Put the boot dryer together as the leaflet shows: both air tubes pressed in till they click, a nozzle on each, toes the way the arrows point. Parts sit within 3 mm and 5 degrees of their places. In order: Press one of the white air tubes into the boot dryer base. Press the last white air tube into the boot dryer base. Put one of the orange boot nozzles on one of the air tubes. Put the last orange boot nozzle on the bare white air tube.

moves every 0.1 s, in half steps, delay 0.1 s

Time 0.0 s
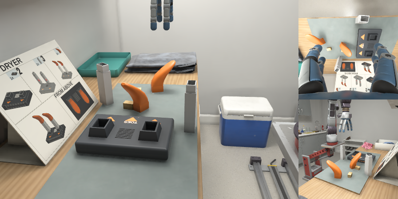C525 R508532460500600500484500401126t518426647i518574647m482574647r482426647e572442396

hold
R505508494500512500500t500502500i500498500m500498500r500502500
R512518486500528500500t500511504i500483505m500483505r500517505
R522530476500548500500t500501500i500499500m500499500r500501500
R528542468500564500500t500502499i500499499m500499499r500501499
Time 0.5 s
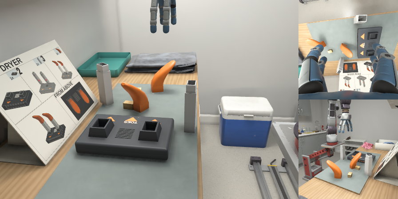C525 R510534458500600500472500404118t518432649i518566649m482566649r482434649e572441395

R533548462500574500500t500502498i500500497m500500497r500500497
R533550462500578500500t500508499i500494498m500494498r500506498
R535550460500578500500t500510499i500491499m500491499r500509499
R533550462500578500500t500510500i500490500m500490500r500510500
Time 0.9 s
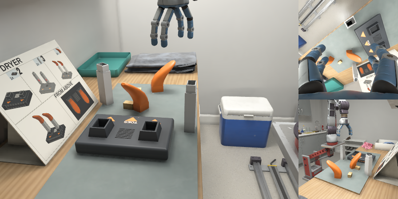C525 R517544451500600500427500431110t518437647i518563647m482563647r482437647e576440391

R533550462500578500500t500508500i500490500m500490500r500510500
R533548462500578500500t500506500i500490500m500490500r500510500
R535550460500578500500t500505500i500489500m500489500r500511500
R533552462500576500500t500506500i500495500m500495500r500505500
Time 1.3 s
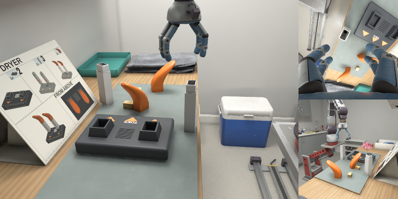C525 R524554443500600500402500480088t518447647i518551647m482551647r482449647e579438388

R527548469500562500500t500507500i500495500m500495500r500505500
R519542478500544500500t500508500i500495500m500495500r500505500
R510534487500526500500t500507500
R505524494500512500500t500501500i500493500m500493500r500507500
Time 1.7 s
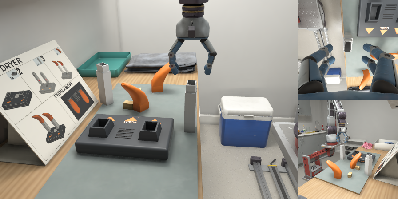C525 R529564437500600500402500521071t518457647i518543647m482543647r482457647e579438388

R503514498500504500500t500515498i500473495m500473495r500527495
R502508499t500502500i500499500m500499500r500501500
hold
hold
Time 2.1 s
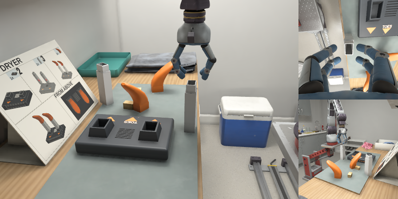C525 R529566437500600500403500523052t518463646i518531646m482531646r482469646e578439389

R500500500
hold
Ri500499500m500499500r500501500
R500516500500502500500t500501500i500499500m500499500r500501500
R499540498t500501500
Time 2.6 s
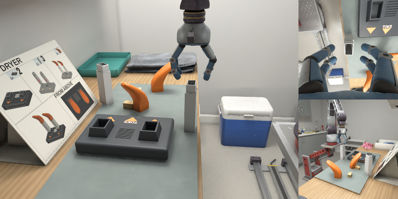C525 R529567437500600500403500523065t518460647i518540647m482540647r482460647e578439389

R500562497499502498500t500504500i500497500m500497500r500503500
R500570497500502500500t500503500i500496500m500496500r500504500
R500568500500502500500t500509499i500486498m500486498r500514498
R500556500t500502500i500498500m500498500r500502500
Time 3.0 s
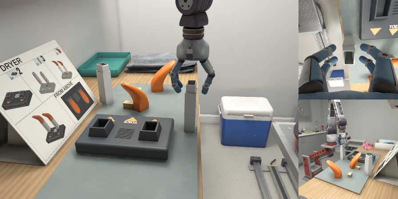C525 R529579436500600500403500524058t518463647i518537647m482537647r482463647e571441395

R500536500t500501500i500499500m500499500r500501500
R500516500t500500501i500502501m500502501r500498501
Rt500501500
hold
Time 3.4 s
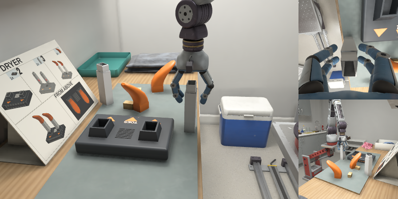C525 R529586436501600500403501525051t518466647i518533647m482533647r482467646e566444400

Rt500503500i500497500m500497500r500503500
Rt500505500i500495500m500495500r500505500
Rt500505500i500495500m500495500r500505500
Rt500505500i500495500m500495500r500505500
Rt500505500i500495500m500495500r500505500
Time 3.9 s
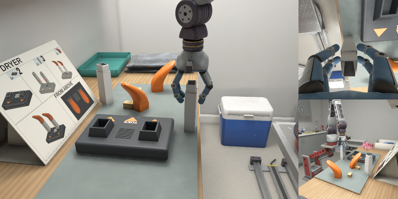C525 R529586436500600500403500524041t518471647i518529647m482529647r482471647e566444400

Rt500505500i500495500m500495500r500505500
Rt500505500i500495500m500495500r500505500
Rt500505500i500495500m500495500r500505500
Rt500501500i500499500m500499500r500501500
Rt500509496i500486495m500486495r500513495
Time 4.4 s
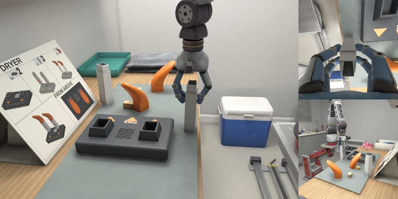C525 R529585436500600500403500524031t518477647i518524647m482524647r482477647e566444400

Rt500518492i500474489m500474489r500525489
Rt500524489i500466484m500467484r500532484
R500486500t500522491m500468485r500531486
R500462500
R500446500i500468485
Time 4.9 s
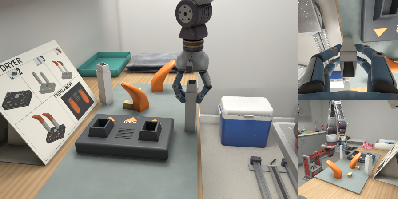C525 R529585436500600500403500524028t518479646i518523646m482522646r482479645e567444399

R500444500
R500460500
hold
hold
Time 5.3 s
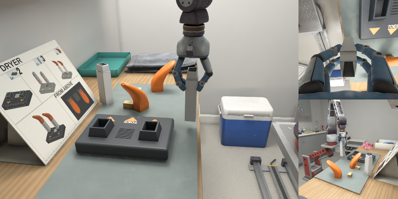C525 R529574436500600500403500524028t518479646i518523646m482522646r482479645e573440393

hold
hold
R481490489
R462480477500498500500
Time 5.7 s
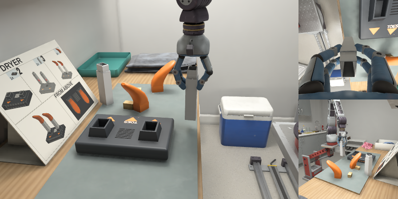C525 R529574436500600500403500525028t518479646i518523646m482522646r482479645e573441393

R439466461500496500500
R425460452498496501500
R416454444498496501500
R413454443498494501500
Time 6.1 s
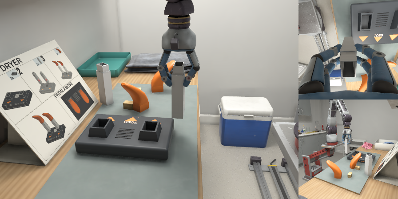C525 R516567428500600500403500522028t518479646i518523646m482522646r482479645e572440389

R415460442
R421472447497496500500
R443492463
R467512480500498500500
